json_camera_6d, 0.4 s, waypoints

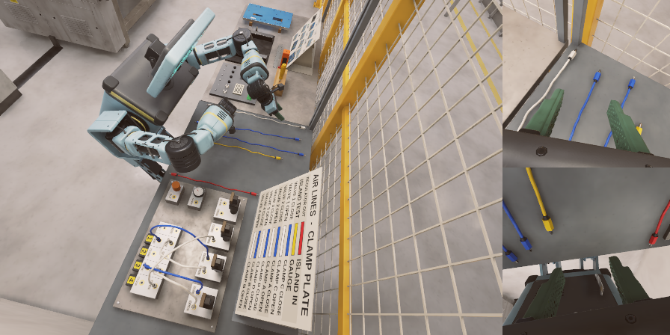R -225 -158 1153, -57 41 71, -8 84 -54, 58. L 149 -273 1223, 59 35 73, 10 86 -49, 57. Base. Camera 1062, 11 -51 -85
{"right": {"position": [-0.225, -0.158, 1.153], "rotation": [0.816, 0.363, 0.451, -0.076, 0.839, -0.539], "gripper": 0.058}, "left": {"position": [0.149, -0.273, 1.223], "rotation": [0.800, -0.364, -0.476, 0.098, 0.863, -0.495], "gripper": 0.057}, "base": [0.000, 0.000, 0.000]}

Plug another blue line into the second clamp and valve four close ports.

{"right": {"position": [-0.247, -0.217, 1.243], "rotation": [0.588, 0.539, 0.603, -0.201, 0.820, -0.537], "gripper": 0.058}, "left": {"position": [0.234, -0.160, 1.256], "rotation": [0.694, -0.290, -0.660, -0.147, 0.840, -0.523], "gripper": 0.057}, "base": [0.000, 0.000, 0.000]}
